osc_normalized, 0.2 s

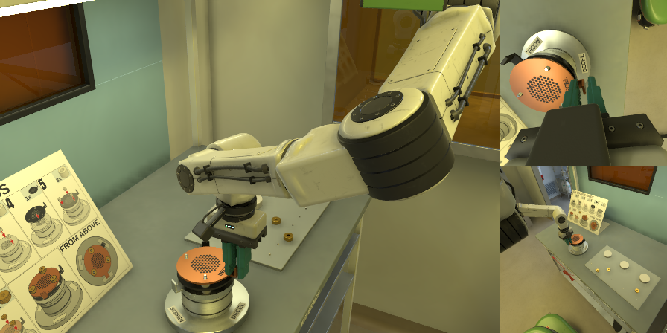R 644 177 123, 1 -1 -100, -99 12 -1, 16. Base. Camera 397 835 688, 29 -85 -45, -95 -32 0

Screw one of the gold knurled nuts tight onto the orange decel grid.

[0.000, -0.005, 0.095, 0.000, 0.000, 0.007, 0.67, 0.000, 0.000, 0.000]
